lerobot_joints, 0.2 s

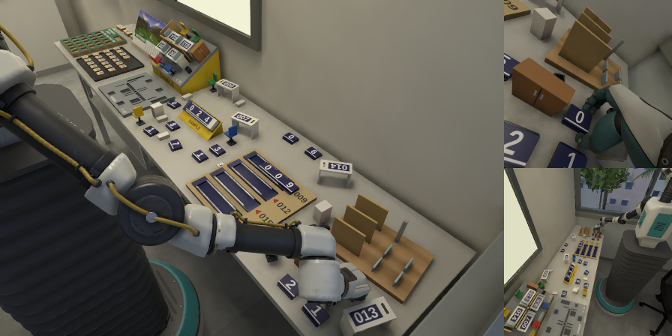R joints 24 38 37 64 -40 -46, 441 -578 15, 1 0 -100, 100 -3 1, 41, tips 15 18 124, 24 73 125, 6 74 125, -10 40 66, -21 39 59. Torso joints 458. Base. Camera 66 -755 754, 44 59 -68, 79 -61 -1
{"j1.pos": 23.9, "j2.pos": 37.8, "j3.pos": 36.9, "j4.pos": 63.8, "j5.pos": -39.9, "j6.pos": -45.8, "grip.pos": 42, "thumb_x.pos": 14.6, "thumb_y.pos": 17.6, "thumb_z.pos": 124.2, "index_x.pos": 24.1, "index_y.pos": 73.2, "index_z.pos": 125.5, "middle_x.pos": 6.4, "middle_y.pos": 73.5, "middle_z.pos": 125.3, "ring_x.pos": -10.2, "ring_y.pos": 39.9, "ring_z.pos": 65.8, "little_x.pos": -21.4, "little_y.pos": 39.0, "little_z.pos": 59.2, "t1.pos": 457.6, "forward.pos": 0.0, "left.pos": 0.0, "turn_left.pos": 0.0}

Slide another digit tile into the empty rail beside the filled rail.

{"j1.pos": 23.9, "j2.pos": 37.7, "j3.pos": 36.6, "j4.pos": 64.0, "j5.pos": -39.8, "j6.pos": -46.1, "grip.pos": 18, "thumb_x.pos": 14.6, "thumb_y.pos": 28.6, "thumb_z.pos": 124.2, "index_x.pos": 24.0, "index_y.pos": 64.6, "index_z.pos": 125.4, "middle_x.pos": 6.5, "middle_y.pos": 66.0, "middle_z.pos": 125.4, "ring_x.pos": -10.3, "ring_y.pos": 39.8, "ring_z.pos": 65.8, "little_x.pos": -21.3, "little_y.pos": 38.8, "little_z.pos": 58.4, "t1.pos": 457.5, "forward.pos": -0.1, "left.pos": 0.2, "turn_left.pos": 0.0}
